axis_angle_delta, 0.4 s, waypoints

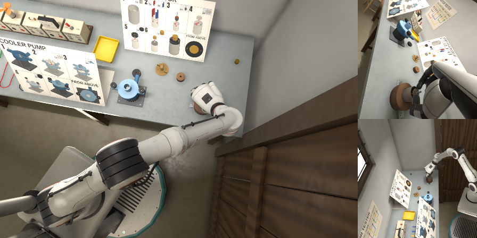R 675 -202 87, 30 -5 -95, 30 95 4, 8, tips 24 45 155, 25 86 157, 9 64 89, -14 61 80, -31 59 72. Camera 349 -258 1114, 18 11 -98, 53 -85 1

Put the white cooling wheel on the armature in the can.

position: 0.0 0.0 -0.3; rotation: -0.19 -0.63 -0.75 0.1; gripper: 0.0; thumb: 0.1 0.6 -0.2; index: 0.0 -0.6 -0.3; middle: 0.0 -0.1 0.0; ring: 0.0 0.0 0.0; little: 0.1 0.0 0.0
